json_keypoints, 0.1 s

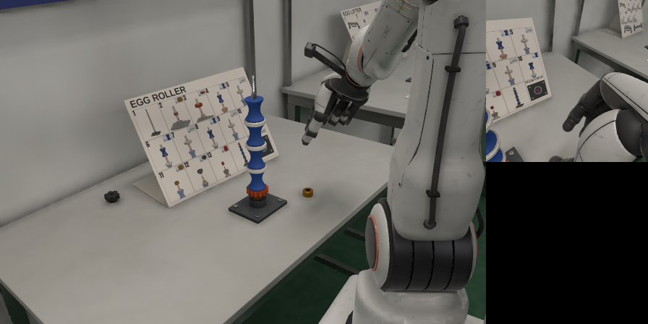R 411 -381 201, 41 16 -90, 37 -93 0, 26, tips 21 34 176, 22 99 178, 9 62 105, -14 57 94, -30 55 84. Base. Camera -34 513 617, 52 -73 -44, -82 -57 -5
{"arm": {"points": [361.5, -400.0, 308.6, 402.2, -359.5, 200.7, 419.2, -402.0, 200.9], "thumb": [21.3, 33.6, 176.3], "index": [21.7, 99.3, 177.8], "middle": [9.2, 62.1, 105.3], "ring": [-14.1, 57.3, 93.7], "little": [-30.0, 55.3, 84.4]}, "base": [0.0, 0.0, 0.000]}

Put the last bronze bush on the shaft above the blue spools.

{"arm": {"points": [359.7, -415.3, 294.1, 397.7, -372.1, 186.3, 417.5, -413.9, 186.4], "thumb": [21.5, 33.9, 176.3], "index": [21.6, 98.9, 177.7], "middle": [9.1, 62.2, 105.6], "ring": [-14.3, 57.2, 93.1], "little": [-29.7, 55.7, 84.0]}, "base": [0.1, 0.2, 0.000]}
